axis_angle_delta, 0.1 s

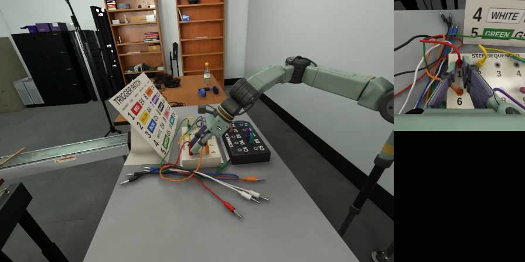R 855 102 77, 64 19 -75, 28 -96 -1, 13. Base. Camera 706 626 447, 22 -84 -49, -97 -22 -6

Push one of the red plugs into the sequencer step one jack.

position: 0.0 0.0 -0.5; rotation: 0.18 0.98 0.00 0.5; gripper: 0.0
base: 0.0 0.0 0.0
